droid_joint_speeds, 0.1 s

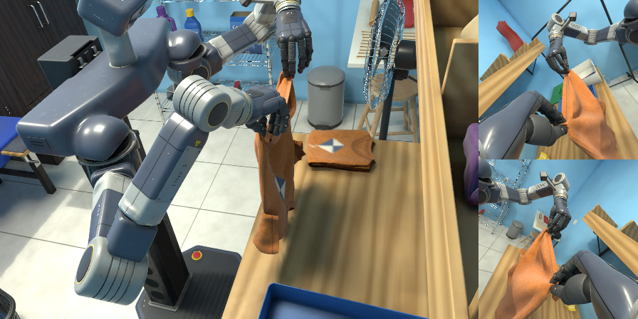R joints 56 98 -45 97 124 -81 -14, 401 -110 438, 9 28 -96, 30 91 29, 0, tips 14 41 125, 22 52 126, 3 50 126, -12 47 122, -28 49 109. L joints 57 98 -44 97 124 -82 -15, 400 122 438, 9 -28 -96, -31 91 -29, 0, tips 17 -39 125, 22 -53 126, 7 -50 126, -13 -47 122, -28 -49 109. Torso joints 555. Base. Camera 605 -729 922, -30 70 -65, 95 30 -12

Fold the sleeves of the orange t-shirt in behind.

[0.17, -0.08, 0.10, 0.29, 0.08, 0.07, 0.16, 1.00, 0.000, 0.000, 0.000, 0.000, 0.000, 0.000, 0.000, 0.000, 0.000, 0.000, 0.000, 0.000, 0.000, 0.000, 0.000, 0.22, -0.07, 0.09, 0.31, 0.07, 0.13, 0.13, 1.00, 0.000, 0.000, 0.000, 0.000, 0.000, 0.000, 0.000, 0.000, 0.000, 0.000, 0.000, 0.000, 0.000, 0.000, 0.000, 0.008, 0.000, 0.000, 0.00]
